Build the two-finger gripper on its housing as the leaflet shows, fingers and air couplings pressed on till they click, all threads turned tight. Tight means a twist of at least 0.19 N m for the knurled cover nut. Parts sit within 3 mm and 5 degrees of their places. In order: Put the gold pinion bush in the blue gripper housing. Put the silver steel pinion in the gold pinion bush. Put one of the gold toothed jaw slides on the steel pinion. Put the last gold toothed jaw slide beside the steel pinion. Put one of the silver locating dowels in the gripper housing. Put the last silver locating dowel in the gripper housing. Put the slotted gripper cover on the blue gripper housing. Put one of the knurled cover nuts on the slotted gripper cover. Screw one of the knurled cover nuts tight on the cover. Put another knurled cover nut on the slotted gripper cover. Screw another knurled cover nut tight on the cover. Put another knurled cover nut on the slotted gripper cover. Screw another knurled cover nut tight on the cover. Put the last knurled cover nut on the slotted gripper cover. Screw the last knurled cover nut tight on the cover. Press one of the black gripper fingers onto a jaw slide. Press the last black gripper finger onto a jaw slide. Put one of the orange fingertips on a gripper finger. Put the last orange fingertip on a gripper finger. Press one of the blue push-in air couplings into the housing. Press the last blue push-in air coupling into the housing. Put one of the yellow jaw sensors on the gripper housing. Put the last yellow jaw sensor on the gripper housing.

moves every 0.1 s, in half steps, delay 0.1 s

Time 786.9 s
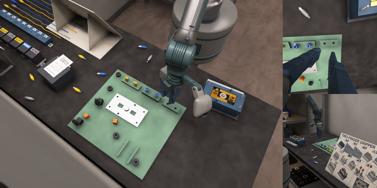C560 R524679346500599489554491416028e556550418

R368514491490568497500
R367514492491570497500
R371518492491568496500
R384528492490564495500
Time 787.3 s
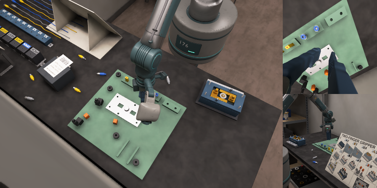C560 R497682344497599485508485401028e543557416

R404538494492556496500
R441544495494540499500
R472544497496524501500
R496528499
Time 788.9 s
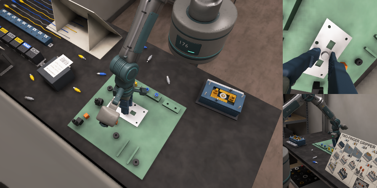C560 R479698344493598482472481406028e529571411

R501502504500500500485
hold
hold
hold
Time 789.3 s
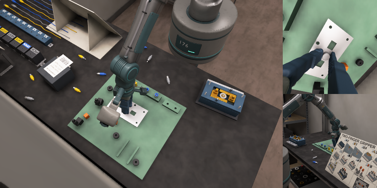C560 R480698344493598482472481406021e529571411

hold
hold
R500498500500500500490
hold
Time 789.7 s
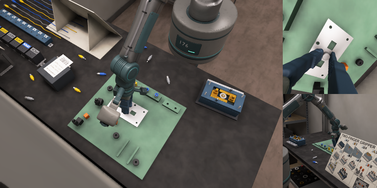C560 R480698344493598482472480406021e529571411

hold
R503498501
R503496501
R503480501
R505460502
R520436503
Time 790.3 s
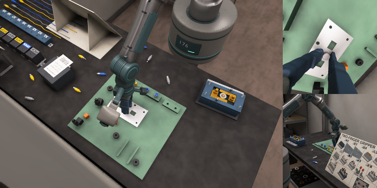C560 R480698344493598482472481406020e529571411

R543426507
R576426507500498500500
R602438509
R620452511502496499500
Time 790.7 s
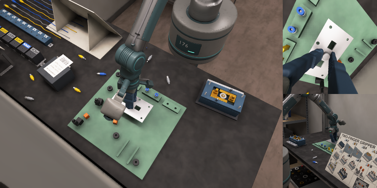C560 R487684345493598481472480406020e537561416

R627462511501496497500
R629470513501496497500
R628476512499496498500
R628478513499496498500
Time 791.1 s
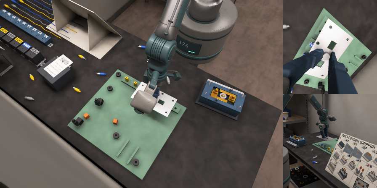C560 R512677347494598481474480406020e551550421

R630478513501496497500
R630478514
R629478513501496497500
R629478513
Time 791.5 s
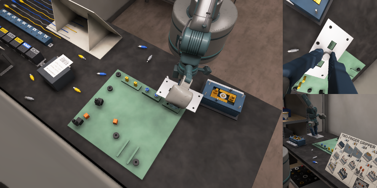C560 R538673349494598481476480405020e564543426

R628478512499496498500
R628480513499496498500
R628484512
R617500512501496497500
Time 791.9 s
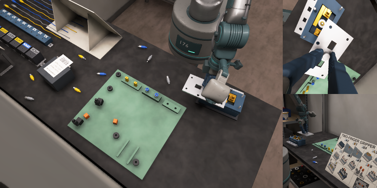C560 R565669351495598480478480405020e576539431

R598516511
R559532507
R524538503
R505528503
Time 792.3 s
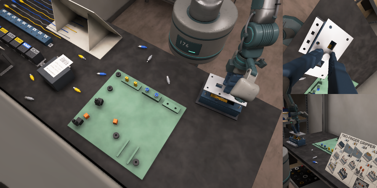C560 R584672352495598480480480404020e583540430

hold
hold
R499496504
hold
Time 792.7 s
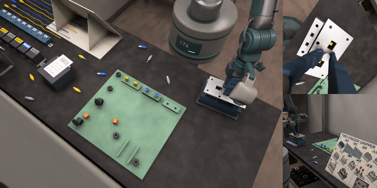C560 R585676352496598481480480404020e584541427

R497500505498500501500
R497502505
R499506504
R499506504
